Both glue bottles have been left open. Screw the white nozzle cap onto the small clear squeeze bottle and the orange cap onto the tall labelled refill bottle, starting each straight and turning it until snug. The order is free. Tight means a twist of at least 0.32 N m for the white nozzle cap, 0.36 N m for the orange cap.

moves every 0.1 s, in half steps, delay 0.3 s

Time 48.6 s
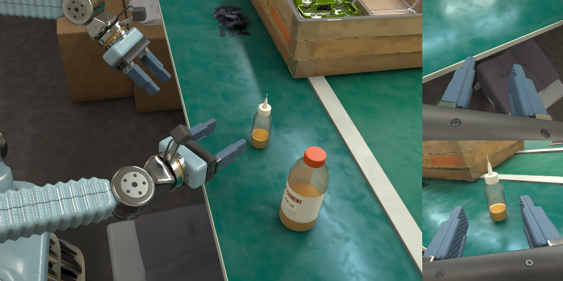C544 R513649407570509571571500430066e399634332 L477658454570564469460500408043e358633483

hold
hold
hold
hold
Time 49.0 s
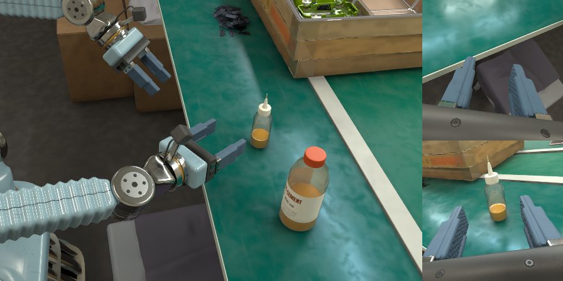C544 R513649407570509571571500430066e399634332 L477658454570564469460500408043e358633483

hold
hold
hold
hold
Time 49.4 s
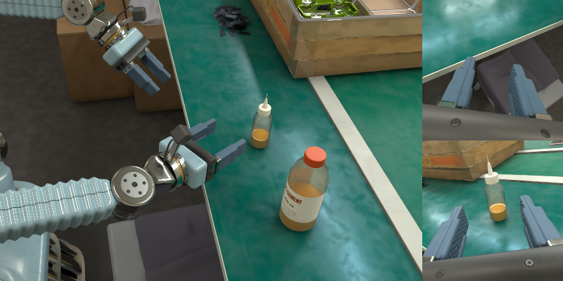C544 R513649407570509571571500430066e399634332 L477658454570564469460500408043e358633483

done
